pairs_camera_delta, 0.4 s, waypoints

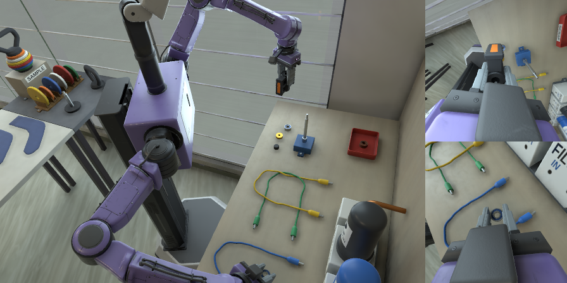R 153 380 880, 62 9 78, 66 48 -58, 29. L 285 -245 1190, 14 68 72, 60 52 -61, 35. Base. Camera 1838, -14 -68 -72

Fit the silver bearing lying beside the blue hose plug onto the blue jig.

R: position x=+76 y=-142 z=+18 rotation rx=+1.0 ry=+3.3 rz=+3.2 grip=-18 | L: position x=+0 y=-1 z=+0 grip=-25
